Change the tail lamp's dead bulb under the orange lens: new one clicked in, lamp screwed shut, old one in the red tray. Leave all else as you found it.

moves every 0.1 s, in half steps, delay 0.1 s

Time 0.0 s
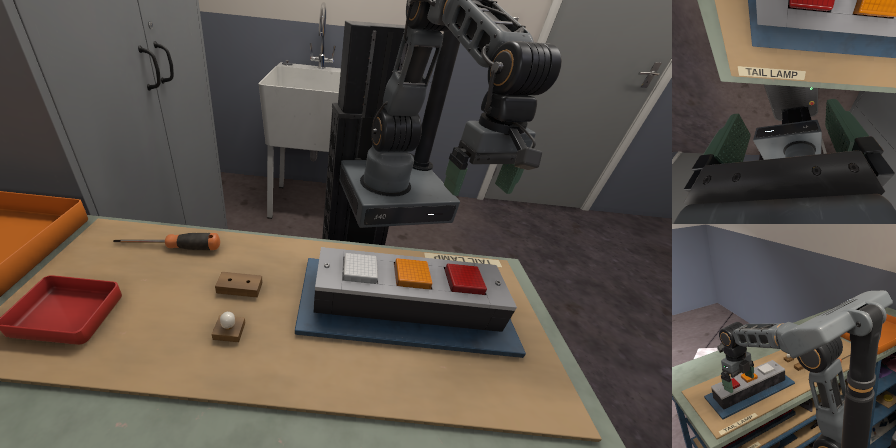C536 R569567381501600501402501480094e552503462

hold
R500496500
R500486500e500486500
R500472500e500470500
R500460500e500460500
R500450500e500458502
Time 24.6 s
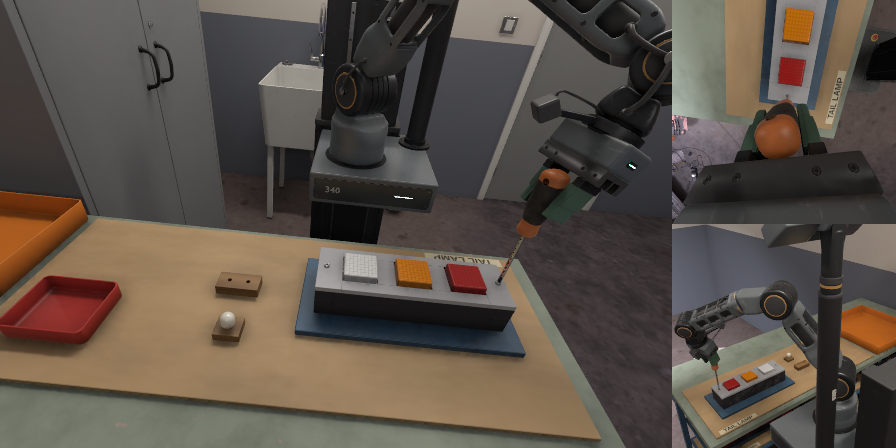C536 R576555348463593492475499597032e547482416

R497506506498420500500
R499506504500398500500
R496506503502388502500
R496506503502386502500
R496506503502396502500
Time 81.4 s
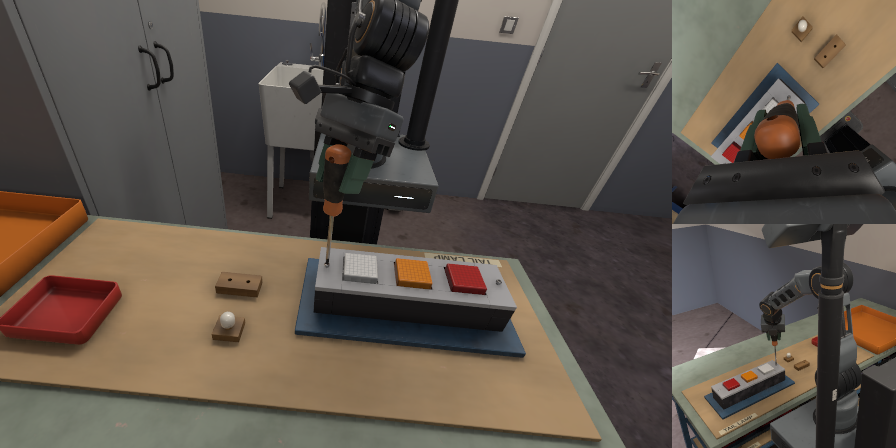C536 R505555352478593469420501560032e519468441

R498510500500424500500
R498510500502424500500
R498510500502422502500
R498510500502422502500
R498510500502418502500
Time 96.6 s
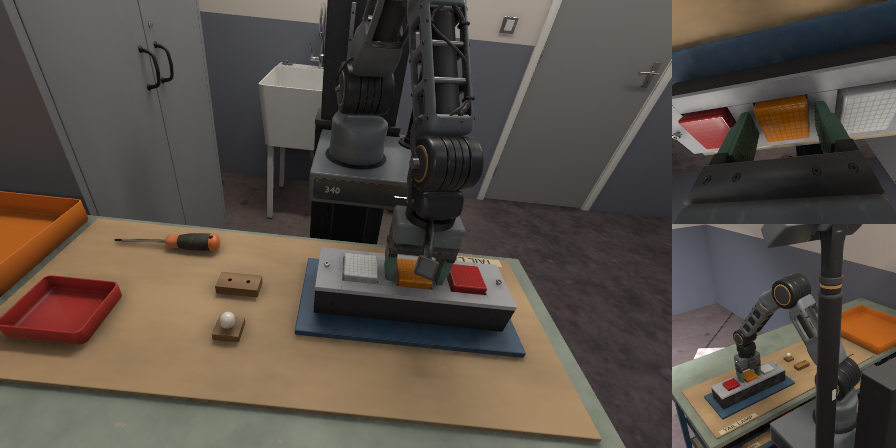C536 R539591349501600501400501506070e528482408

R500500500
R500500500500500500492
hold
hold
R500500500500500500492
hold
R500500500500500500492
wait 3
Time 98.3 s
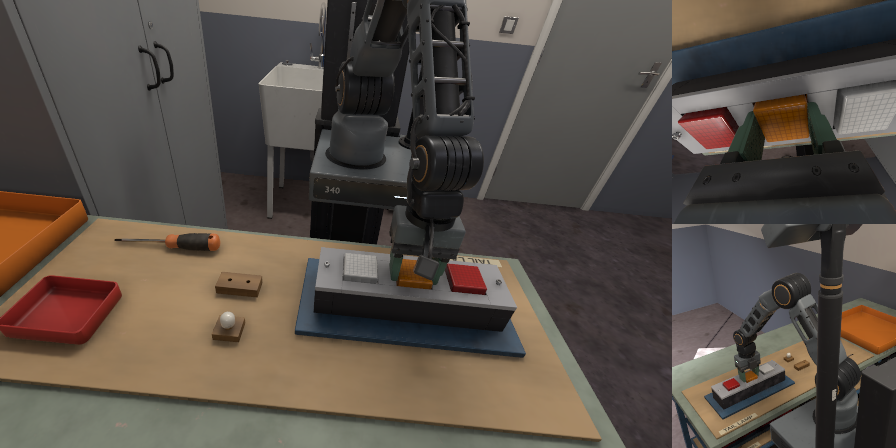C536 R539592349501600501400501506053e528482408

R500494500
R500492500
R500490500
hold
hold
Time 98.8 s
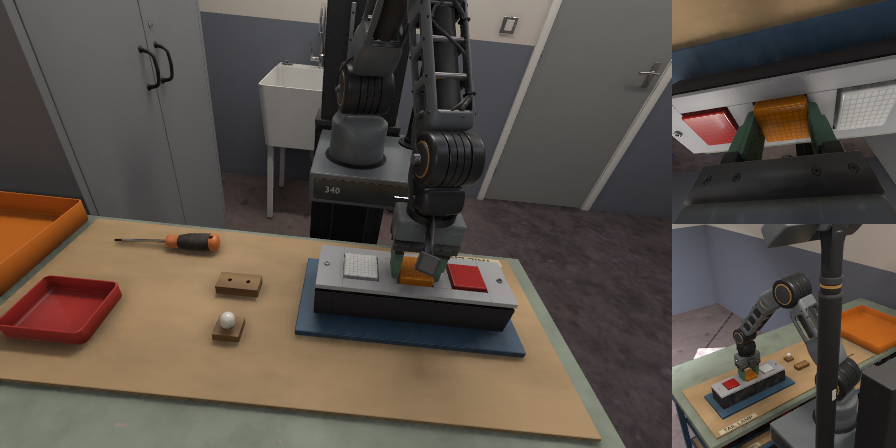C536 R539590349501600501400501506053e527481409

R500498500
hold
R498496500
R498490500
R500480500
R499466496
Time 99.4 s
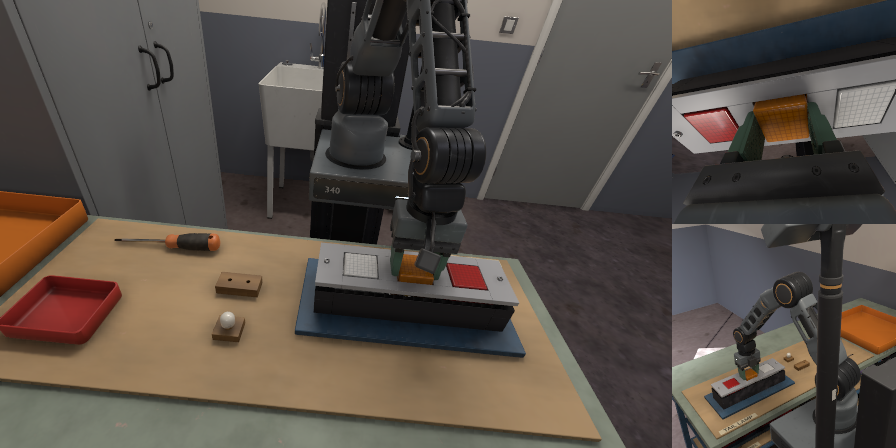C536 R539588349501600501400501506053e527481410

R498458488
R497470462
R496486432
R494498416
R492500414
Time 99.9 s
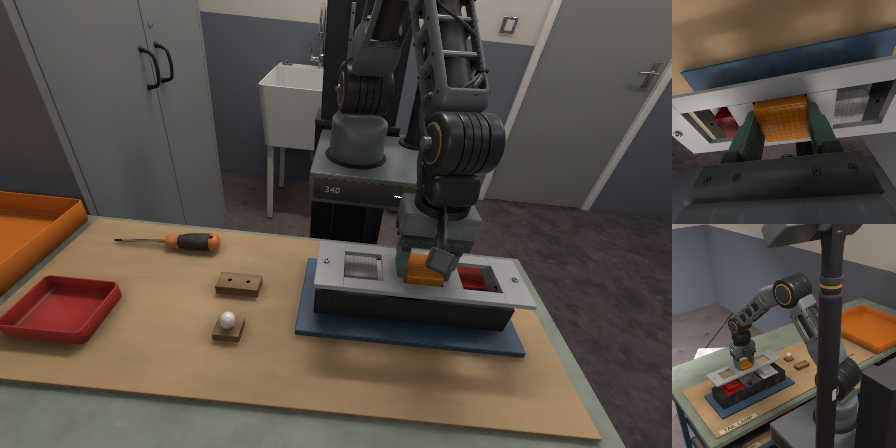C536 R539581339501600501400501506053e527482408

R494500414
R494504416
R494520426
R496538440
R499558464
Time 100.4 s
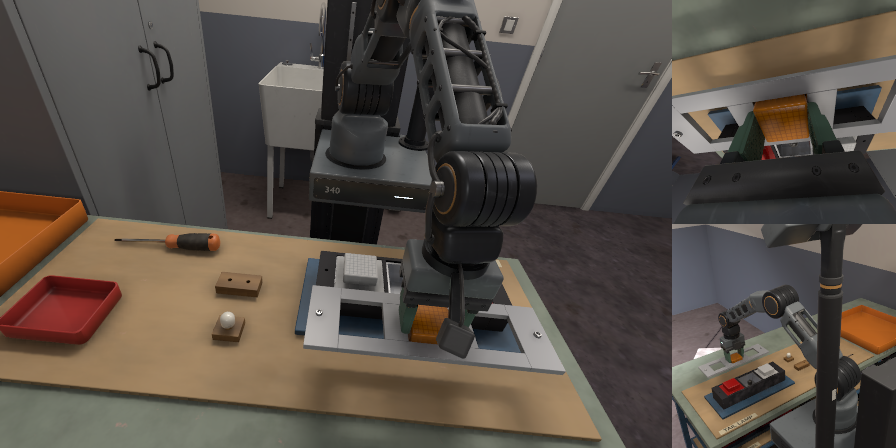C536 R537585317501600501400501506053e527496393

R500570486
R500574500
R500566502
R500548500
R500530500
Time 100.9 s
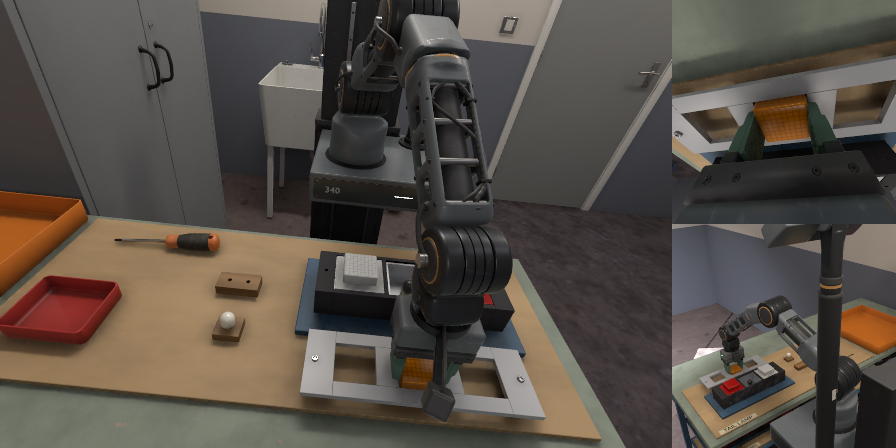C536 R537603314501600501400501506053e527507385

R500518502
R500512502
hold
R500502500
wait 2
R500502500500500500510
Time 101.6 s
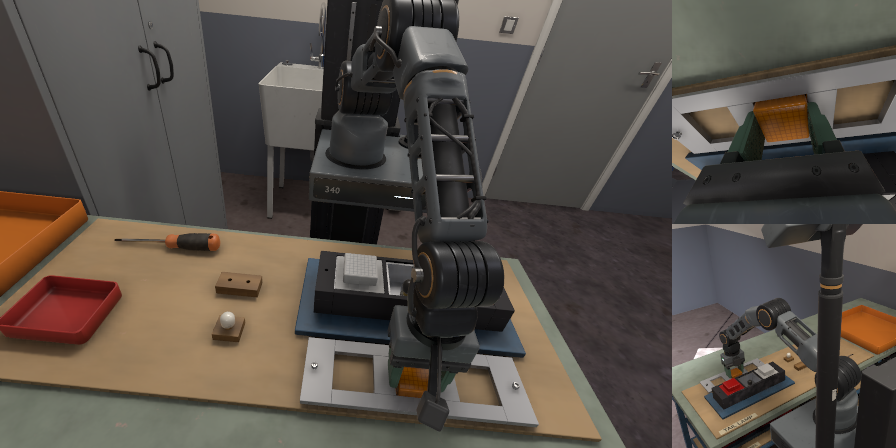C536 R537607314501600501400501506053e527510383

hold
hold
hold
hold
hold
hold
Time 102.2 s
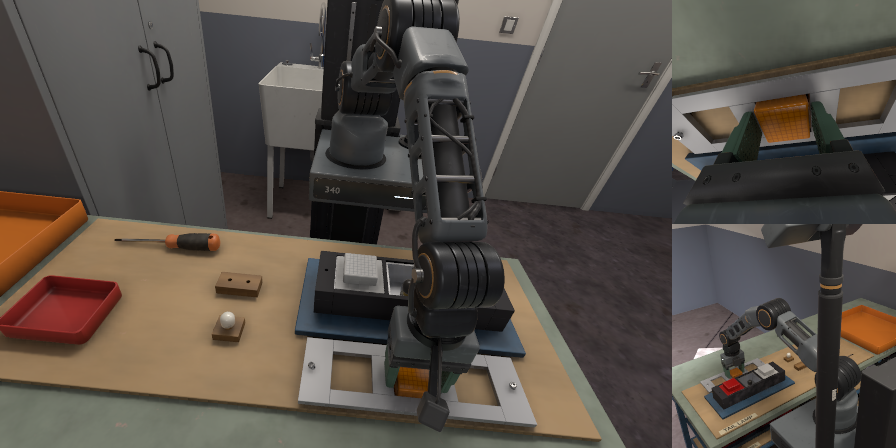C536 R537607314501600501400501506063e528510383

hold
R500480500
R500454500
R501430504
R500422516502500500492
R502438542
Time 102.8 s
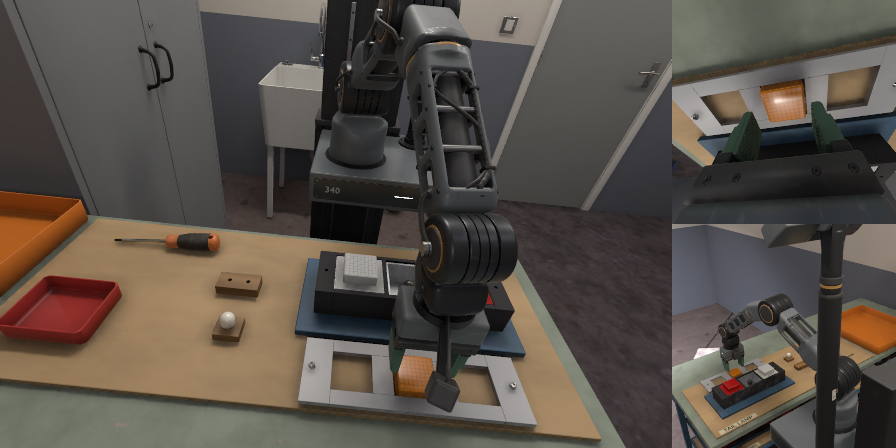C536 R537596314501600501400501506063e527505386

R506460570500500500492
R506484586
R507496592
R507502590500500500492
R506502586
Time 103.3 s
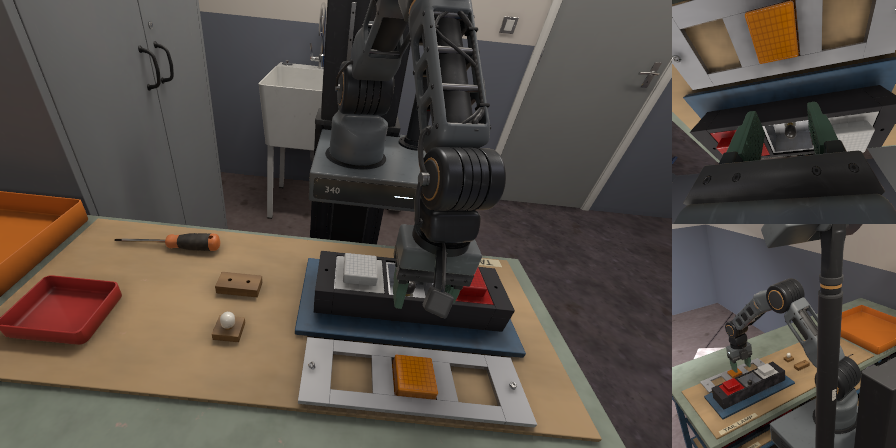C536 R538589335501600500400501506050e527489400

R504502572500500500492
R503502552
R502500528502500500497
hold
hold
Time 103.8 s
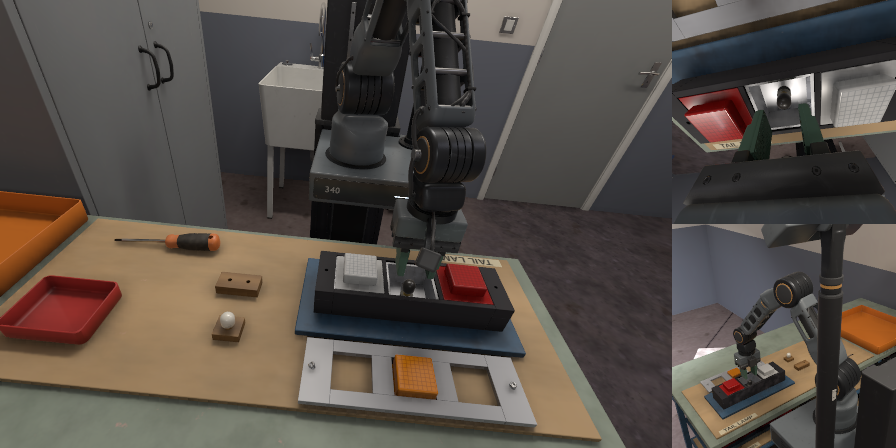C536 R539589350501600500400501506036e527481410

hold
R500522500
R500544500
R500544498
R500532498
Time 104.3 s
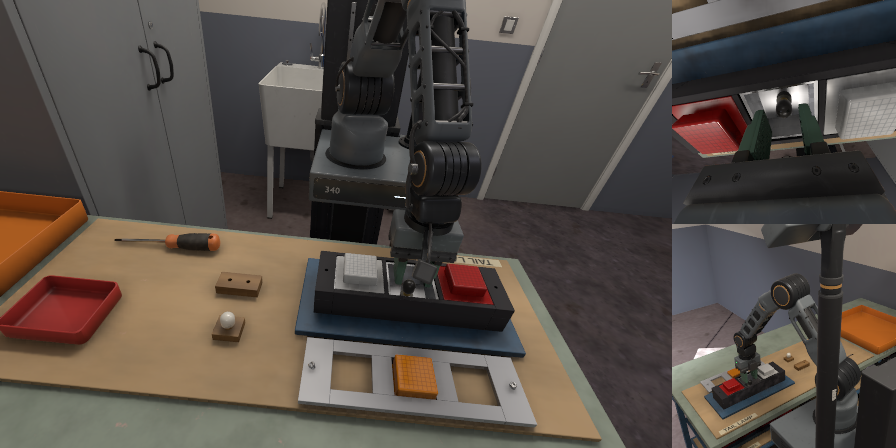C536 R539595349501600501400501506036e528483407

R500522500
R500518500
R500514500
R500512500
R500508500
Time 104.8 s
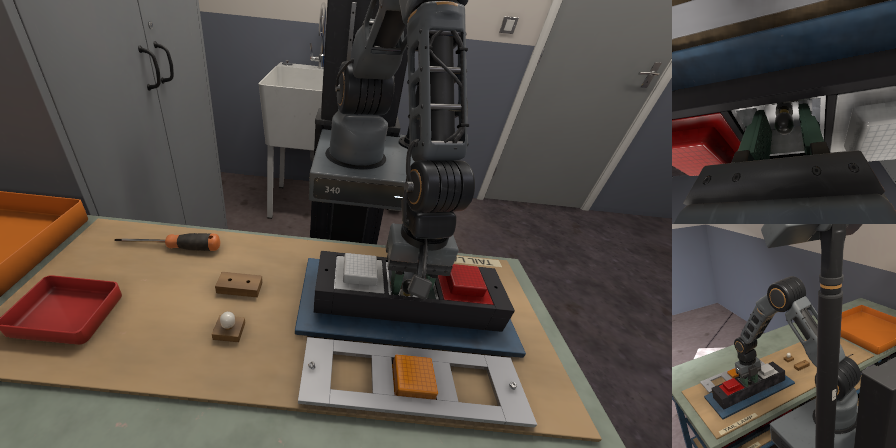C536 R539600349501600501400501506036e528486403

hold
hold
R498498500500500500464
hold
R500500500
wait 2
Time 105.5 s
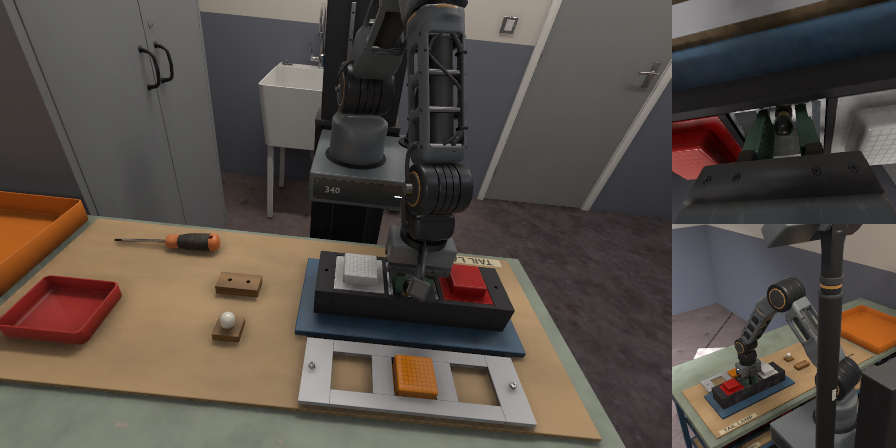C536 R539601349501600501400501506024e528486403

hold
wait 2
R500494500
R500486500
R500478500
R500472500
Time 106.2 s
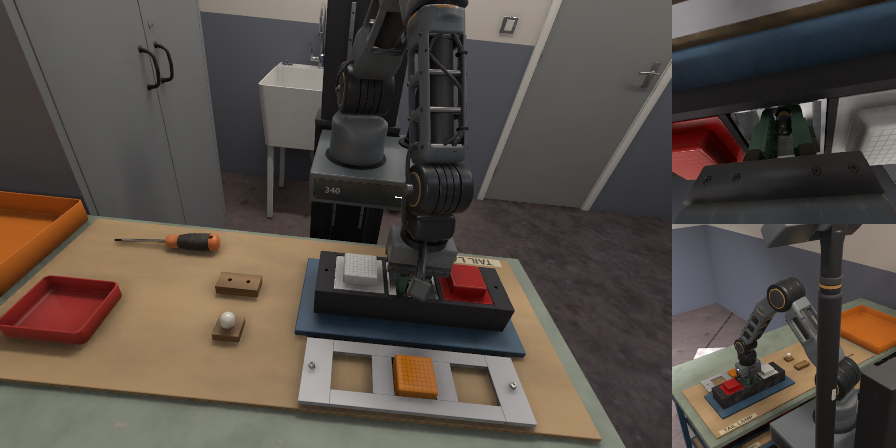C536 R539601349501600501400501506019e528486403

R500474502
R500486500
R500492500
hold
hold
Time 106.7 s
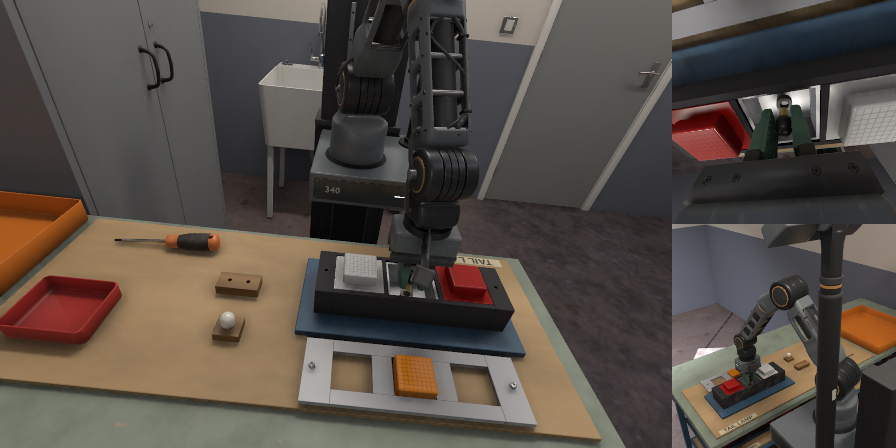C536 R539595349501600501400501506019e528484406

hold
hold
R498474500
R496446499
R478428499
R453430497500502502500
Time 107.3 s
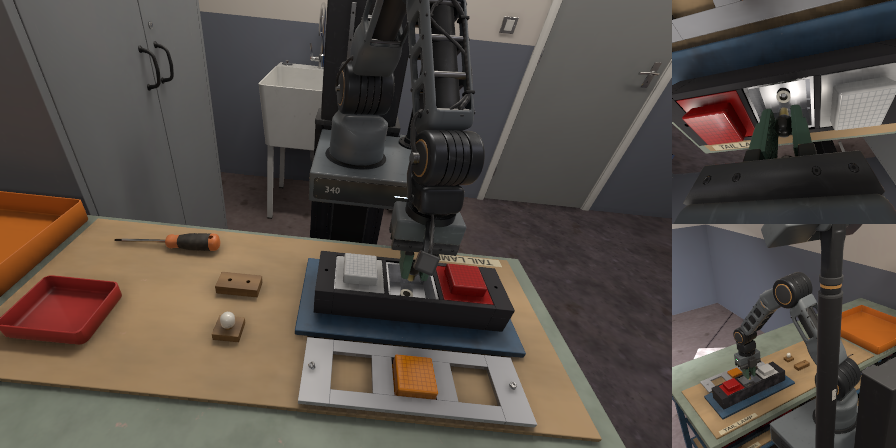C536 R538588349501600500400501506019e527481409

R422458493
R402488492
R394502493
R392504493
R392504493
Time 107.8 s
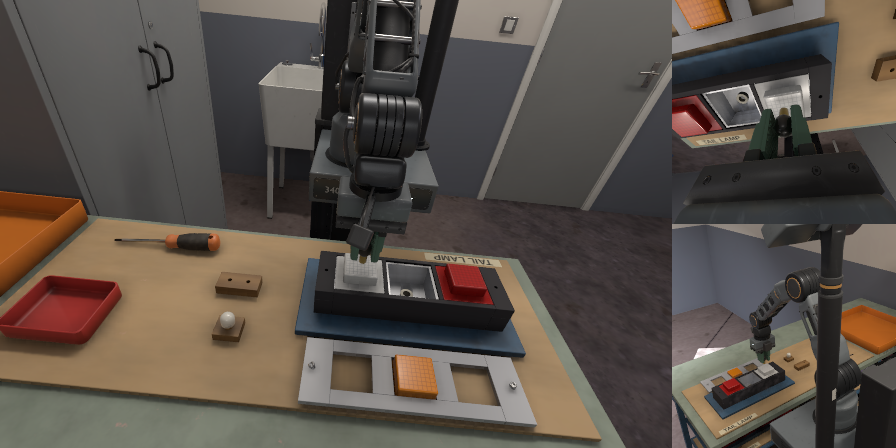C536 R515580347501600501400501507019e519478414

R392506491
R394510493
R394512493
R394514493
R394516491
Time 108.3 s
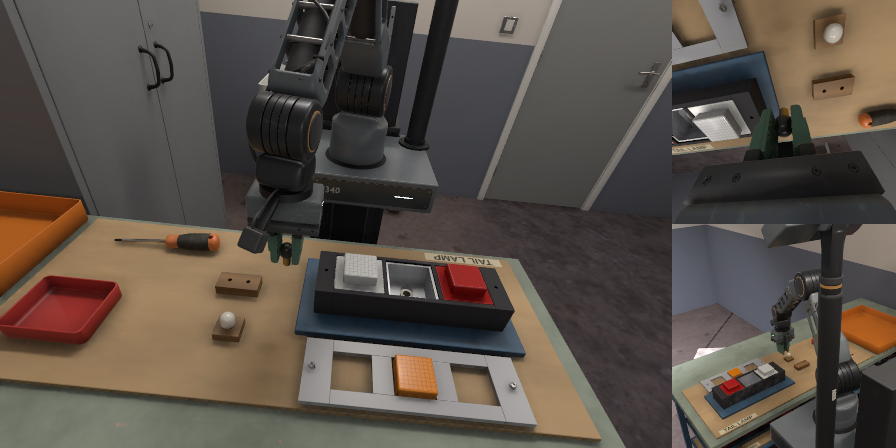C536 R486583345501600500400501507019e507481410

R392518491
R394520493
R394520493
R396520492
R394520493
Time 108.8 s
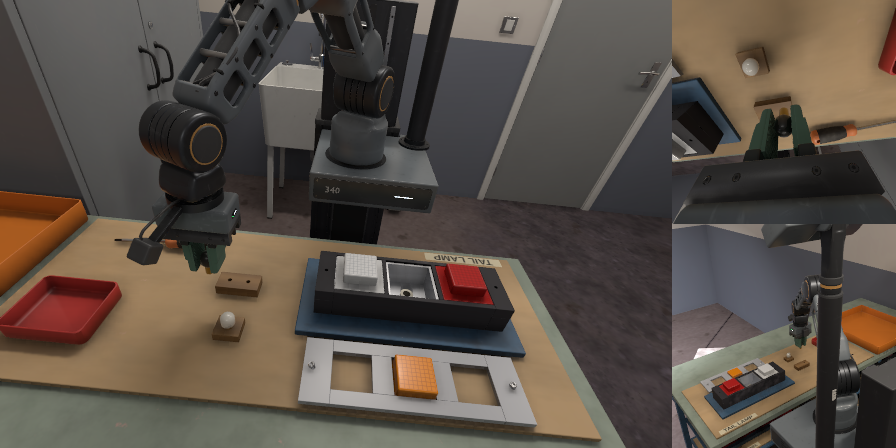C536 R456587343501600500400501507019e493490405

R394520493
R394520493
R396518492
R400518492500500502500
R406518491
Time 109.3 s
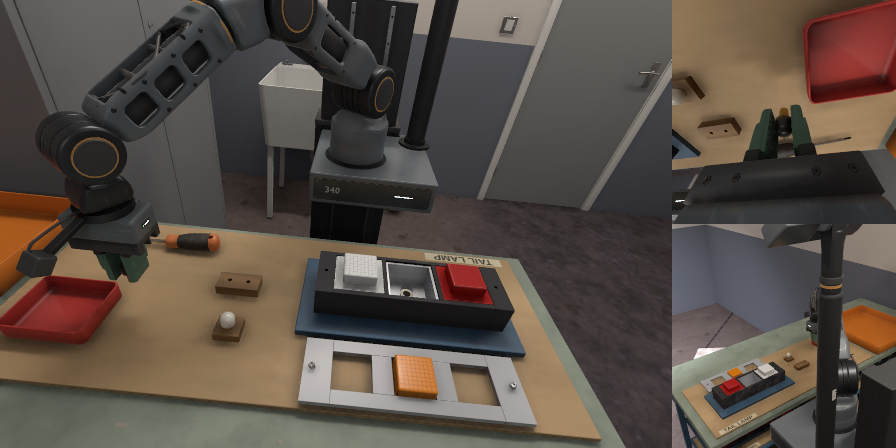C536 R427592341501600500400501507019e477506401

R422516493
R445510496500500500500
R473504498
R492502497
hold
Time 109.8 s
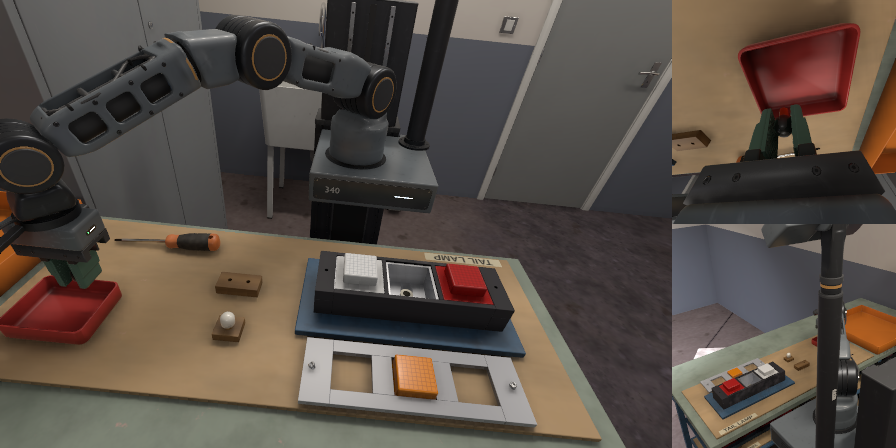C536 R412595340501600500400501507019e468523399

hold
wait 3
R502500502
hold
hold
hold
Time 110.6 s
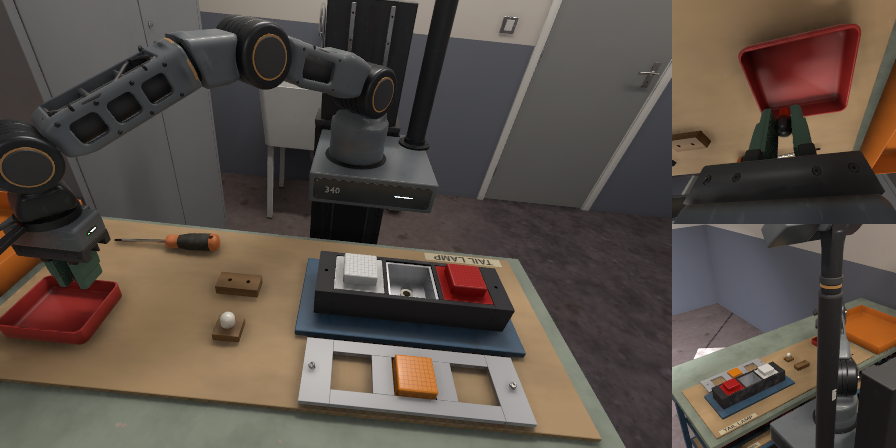C536 R412595340501600500400501507019e468523399

R499516496
R497532492
R497536492
R497526496
R498516498
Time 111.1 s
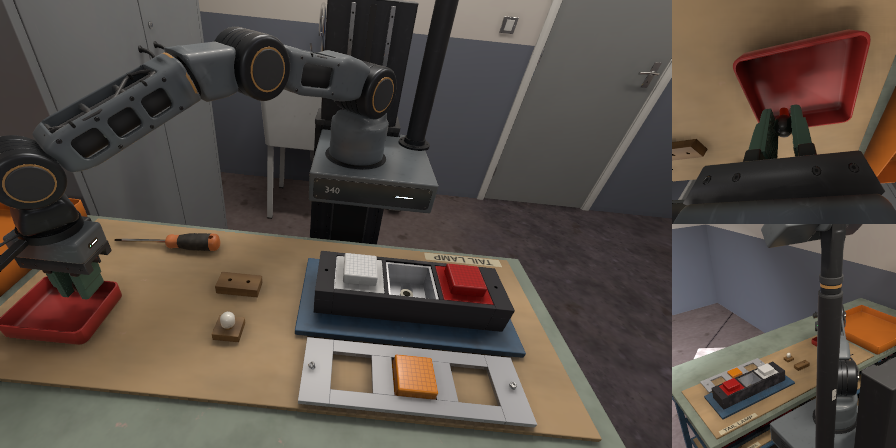C536 R412601338501600501400501507019e467528398

R498512498
R500510500
R500508500
R500504500
hold
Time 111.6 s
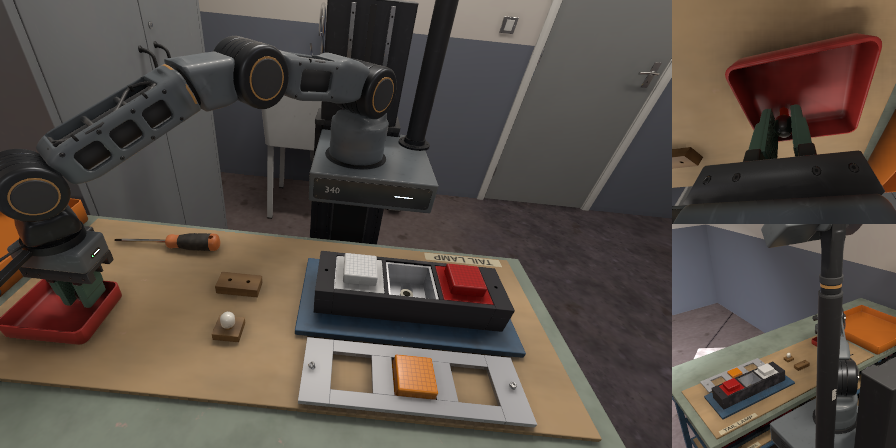C536 R412604338501600500400501507019e467530397

hold
R500500500500500500517
hold
hold
hold
hold
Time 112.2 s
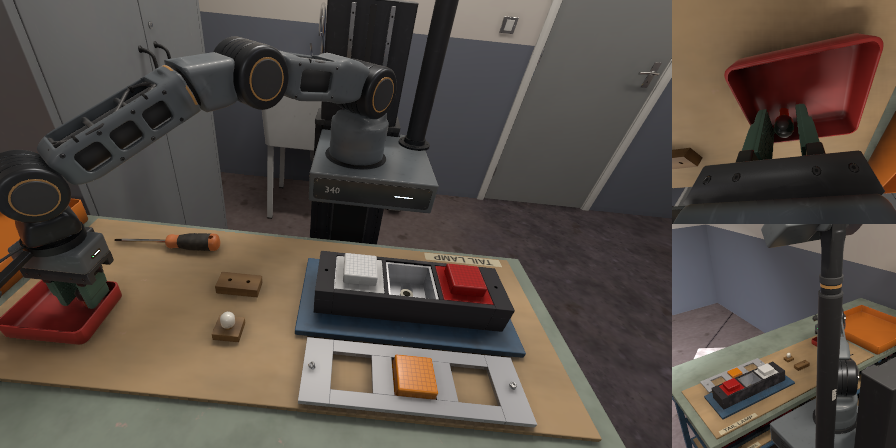C536 R412604338501600500400501507034e467530397

hold
hold
hold
R500476500
R506452499
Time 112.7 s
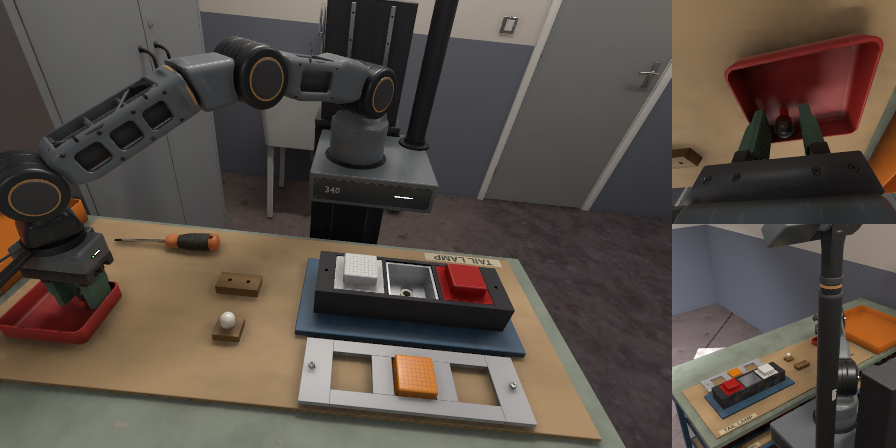C536 R412604338501600501400501507036e467530397

R532446496
R561456491
R585476490
R597496488
R601504488
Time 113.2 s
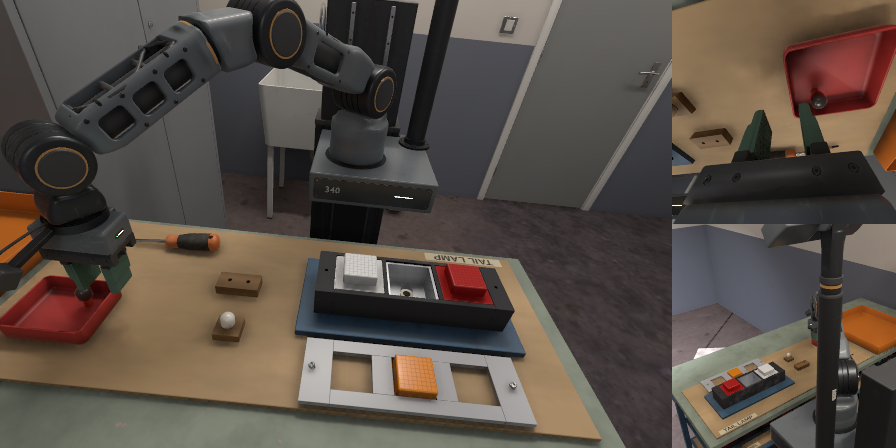C536 R426594336501600500400501507036e473514398

R599504486
R601504488
R599504488
R597504486
R591504487
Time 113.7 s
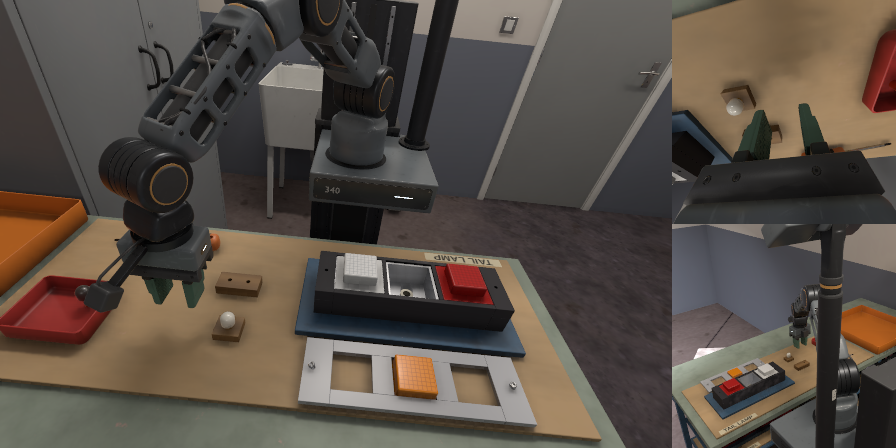C536 R454595333500600501400500507036e487502397

R575502489
R556502494
R530500498
R508500499
hold
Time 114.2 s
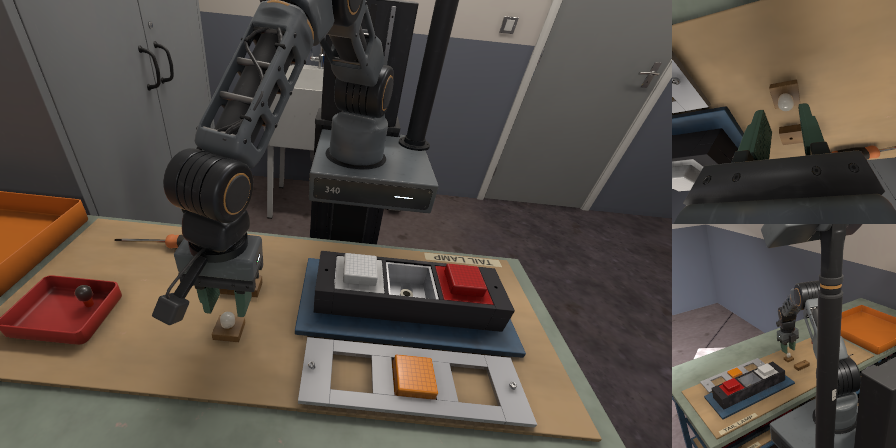C536 R469595331500600501400500507036e495498396

hold
hold
hold
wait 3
R498520498
R495536497
